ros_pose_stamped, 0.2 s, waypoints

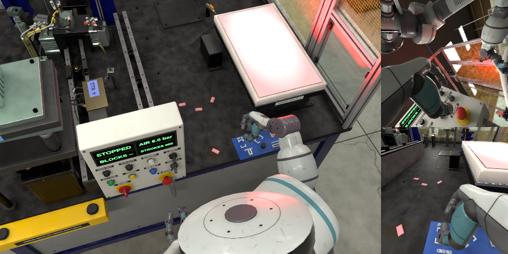R 447 -534 56, 23 42 -88, 82 -57 -5, 13, tips 24 35 133, 26 81 135, 9 54 93. L 335 -37 181, 79 -60 14, 48 44 -76, 50, tips 21 -23 153, 30 -93 154, 6 -93 154. Base. Camera -23 203 1413, 41 -36 -84, -68 -74 -1
right_pose: {position: {x: 0.4471, y: -0.5343, z: 0.0558}, orientation: {x: -0.863, y: -0.442, z: -0.205, w: 0.137}}
right_gripper: {position: 0.0128}
right_thumb: {thumb_x: 0.0238, thumb_y: 0.0347, thumb_z: 0.1333}
right_index: {index_x: 0.0258, index_y: 0.0814, index_z: 0.1350}
right_middle: {middle_x: 0.0087, middle_y: 0.0544, middle_z: 0.0928}
left_pose: {position: {x: 0.3352, y: -0.0371, z: 0.1814}, orientation: {x: -0.071, y: 0.651, z: -0.522, w: 0.546}}
left_gripper: {position: 0.0500}
left_thumb: {thumb_x: 0.0212, thumb_y: -0.0226, thumb_z: 0.1530}
left_index: {index_x: 0.0299, index_y: -0.0929, index_z: 0.1544}
left_middle: {middle_x: 0.0059, middle_y: -0.0933, middle_z: 0.1544}
base: {forward: 0.0000, left: 0.0000, turn_left: 0.000}

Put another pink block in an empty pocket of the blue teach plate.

right_pose: {position: {x: 0.5073, y: -0.5128, z: 0.0514}, orientation: {x: -0.862, y: -0.439, z: -0.211, w: 0.140}}
right_gripper: {position: 0.0125}
right_thumb: {thumb_x: 0.0242, thumb_y: 0.0343, thumb_z: 0.1326}
right_index: {index_x: 0.0258, index_y: 0.0812, index_z: 0.1349}
right_middle: {middle_x: 0.0085, middle_y: 0.0548, middle_z: 0.0929}
left_pose: {position: {x: 0.3357, y: -0.0372, z: 0.1813}, orientation: {x: -0.071, y: 0.652, z: -0.522, w: 0.545}}
left_gripper: {position: 0.0504}
left_thumb: {thumb_x: 0.0211, thumb_y: -0.0224, thumb_z: 0.1532}
left_index: {index_x: 0.0302, index_y: -0.0931, index_z: 0.1548}
base: {forward: 0.0001, left: 0.0002, turn_left: 0.000}
